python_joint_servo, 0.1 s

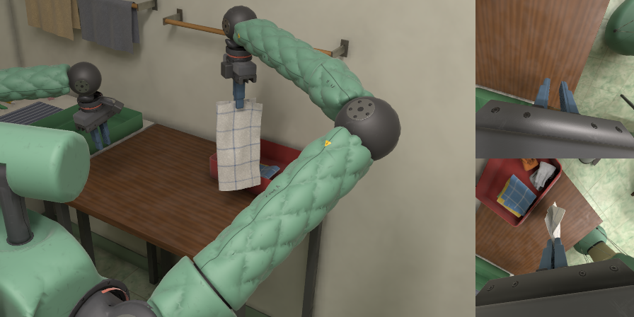R joints 123 23 -98 88 -60 96 -82, 750 22 339, -1 0 -100, -54 -84 1, 2. L joints 139 72 -121 128 102 -88 -38, 587 379 182, 18 0 -98, -98 0 -18, 20. Torso joints 456. Camera -357 -710 903, 73 48 -48, 56 -83 2
right.servo_j([2.148, 0.394, -1.710, 1.539, -1.046, 1.677, -1.439])
right.gripper.move(0.002)
left.servo_j([2.434, 1.263, -2.120, 2.233, 1.786, -1.537, -0.662])
left.gripper.move(0.020)
torso.move(0.456)

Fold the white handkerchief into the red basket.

right.servo_j([2.127, 0.353, -1.696, 1.471, -1.070, 1.692, -1.548])
right.gripper.move(0.003)
